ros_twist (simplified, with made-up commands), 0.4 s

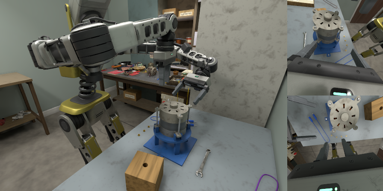R 427 -10 257, 0 0 -100, -9 -100 0, 42. L 502 60 171, -39 -70 -59, -87 49 0, 110. Base. Camera 592 -540 426, -41 83 -39, 90 43 -2

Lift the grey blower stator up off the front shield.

right_twist: {linear: {x: 0.121, y: -0.116, z: -0.044}, angular: {x: 0.01, y: 0.00, z: -1.67}}
right_gripper: {position: 0.042}
left_twist: {linear: {x: -0.001, y: -0.096, z: -0.045}, angular: {x: -0.55, y: 0.22, z: 0.66}}
left_gripper: {position: 0.110}
cmd_vel: {linear: {x: 0.000, y: 0.000}, angular: {z: 0.000}}
